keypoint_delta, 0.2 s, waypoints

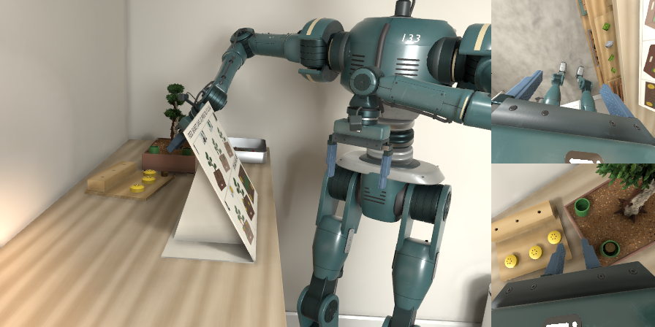R -203 362 1475, -59 78 20, 34 0 94, 32. L 258 298 1022, 0 100 0, -81 0 59, 110. Base. Camera 1317, 1 26 96, 100 -5 0

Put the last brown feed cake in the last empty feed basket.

R489521465499500504502500503 L500500500
